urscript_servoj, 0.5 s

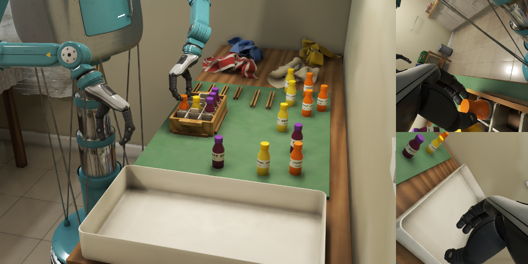R joints 14 47 -29 105 26 -58 11, 463 -327 1001, 9 -24 -97, 94 35 0, 42, tips 15 18 124, 21 75 126, 4 75 126. L joints 26 49 -67 105 71 -39 -67, 314 141 922, 25 -6 -97, 16 99 -1, 27, tips 15 -26 125, 22 -68 126, 4 -68 126. Torso joints 508. Base. Camera 1270 -1045 1560, -53 71 -46, 80 60 0
servoj([0.2499, 0.8205, -0.5012, 1.8287, 0.4512, -1.0087, 0.1902]) # right
rq_move(144) # right
set_thumb([0.015, 0.018, 0.124]) # right
set_index([0.021, 0.075, 0.126]) # right
set_middle([0.004, 0.075, 0.126]) # right
servoj([0.4605, 0.8591, -1.1738, 1.8273, 1.2432, -0.6752, -1.1616]) # left
rq_move(182) # left
set_thumb([0.015, -0.026, 0.125]) # left
set_index([0.022, -0.068, 0.126]) # left
set_middle([0.004, -0.068, 0.126]) # left
set_torso([0.508])
set_base([0.000, 0.000, 0.0000])

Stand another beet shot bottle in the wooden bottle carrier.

servoj([0.2504, 0.8202, -0.5014, 1.8279, 0.4516, -1.0085, 0.1897]) # right
rq_move(143) # right
set_middle([0.004, 0.076, 0.126]) # right
servoj([0.5353, 0.8510, -1.1076, 1.8277, 1.2166, -0.7289, -1.0195]) # left
rq_move(143) # left
set_thumb([0.015, -0.018, 0.125]) # left
set_index([0.021, -0.075, 0.126]) # left
set_middle([0.004, -0.076, 0.125]) # left
